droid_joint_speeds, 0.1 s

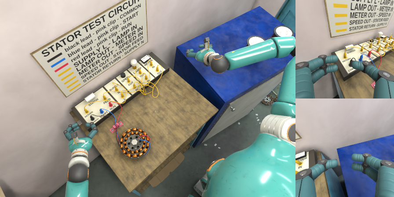R joints 147 98 -124 128 41 -75 -169, 568 -415 148, 73 -44 -53, -52 -85 -1, 29, tips 0 -24 129, 12 23 131, -12 23 131. L joints 103 85 -86 100 -101 4 -74, 693 225 120, 77 -55 -34, -59 -80 -4, 29, tips 0 24 129, 12 -23 130, -12 -23 131. Torso joints 386. Base. Camera 253 241 942, 34 -32 -88, -73 -68 -3

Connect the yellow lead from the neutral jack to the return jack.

[0.00, 0.01, 0.00, 0.00, 0.00, 0.00, 0.00, 0.76, 0.000, 0.000, 0.000, 0.000, 0.000, 0.000, 0.000, 0.000, 0.000, 0.27, 0.41, 0.07, 0.36, 0.46, 0.69, -0.25, 0.77, 0.000, 0.000, 0.000, 0.000, 0.000, 0.000, 0.000, 0.000, 0.000, 0.000, 0.000, 0.000, 0.00]
